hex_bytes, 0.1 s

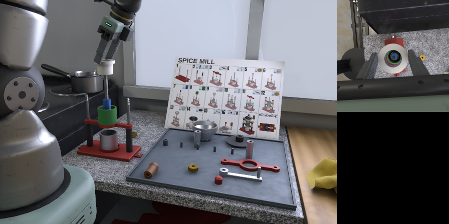R -186 111 871, -44 89 13, 29 0 96, 57. Camera 414, 0 30 95, 100 -1 0

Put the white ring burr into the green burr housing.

7968018D580080080092B
